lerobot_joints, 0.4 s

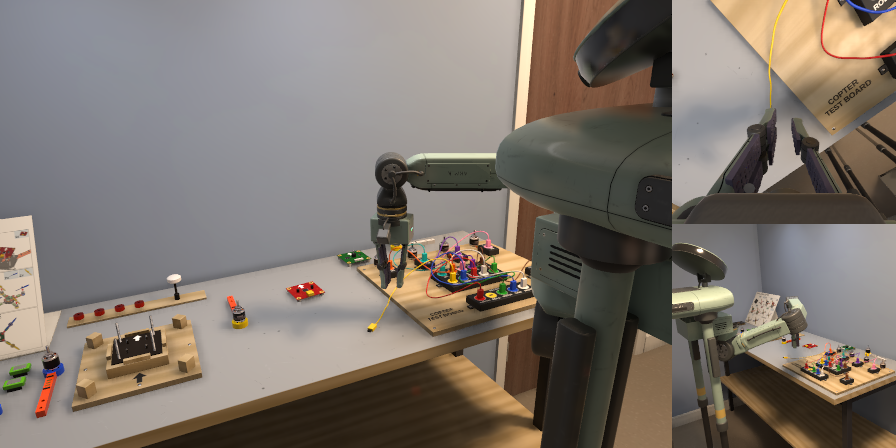R joints 53 110 -79 113 -68 92 -74, 653 55 97, 0 -1 -100, -69 -73 1, 19. Torso joints 592. Base. Camera -170 516 539, 88 -35 -31, -39 -92 -5
{"j1.pos": 52.7, "j2.pos": 109.9, "j3.pos": -79.2, "j4.pos": 113.1, "j5.pos": -68.0, "j6.pos": 92.1, "j7.pos": -73.8, "grip.pos": 16, "t1.pos": 591.7, "forward.pos": 0.0, "left.pos": 0.0, "turn_left.pos": 0.0}

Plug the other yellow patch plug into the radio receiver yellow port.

{"j1.pos": 47.4, "j2.pos": 109.2, "j3.pos": -84.4, "j4.pos": 115.7, "j5.pos": -70.2, "j6.pos": 86.6, "j7.pos": -58.3, "grip.pos": 16, "t1.pos": 591.9, "forward.pos": 0.0, "left.pos": 0.0, "turn_left.pos": 0.0}
